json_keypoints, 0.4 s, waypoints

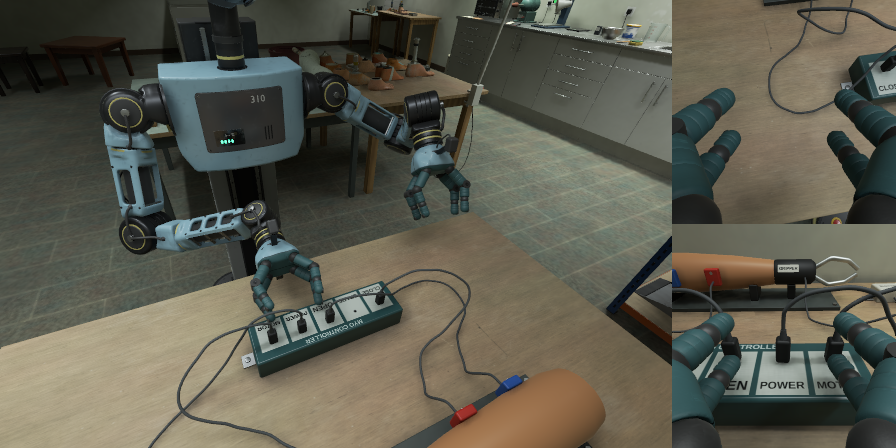R 547 -26 890, 100 0 -10, 0 -100 0, 72, tips 19 -44 131, 19 44 131, -19 44 131, -19 -45 131. L 495 315 960, 70 -12 -71, -17 -99 1, 72, tips 19 44 131, 19 -44 131, -19 -44 131, -19 44 131. Base. Camera 893 -117 1345, -71 34 -62, 41 91 3
{"right": {"points": [427.2, -26.2, 901.7, 546.5, 20.1, 890.2, 546.8, -71.5, 889.8], "thumb": [18.8, -43.9, 131.0], "index": [18.6, 43.9, 130.8], "middle": [-18.6, 44.2, 130.7], "ring": [-18.6, -44.6, 130.6]}, "left": {"points": [411.5, 329.6, 1044.9, 487.1, 269.4, 960.2, 502.6, 359.9, 959.6], "thumb": [18.6, 44.4, 131.0], "index": [18.6, -43.6, 131.5], "middle": [-18.6, -43.9, 130.9], "ring": [-18.6, 44.2, 131.0]}, "base": [0.0, 0.0, 0.000]}

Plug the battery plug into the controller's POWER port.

{"right": {"points": [396.2, -47.8, 974.0, 500.3, 7.6, 922.6, 508.5, -84.3, 923.1], "thumb": [18.8, -44.0, 131.4], "index": [18.6, 44.1, 131.3], "middle": [-18.6, 44.4, 130.9], "ring": [-18.6, -44.8, 130.8]}, "left": {"points": [411.5, 329.2, 1045.0, 487.1, 269.0, 960.2, 502.7, 359.9, 959.7], "index": [18.6, -44.5, 130.8], "middle": [-18.6, -43.8, 130.9], "ring": [-18.6, 44.6, 131.1]}, "base": [0.0, -0.3, 0.000]}
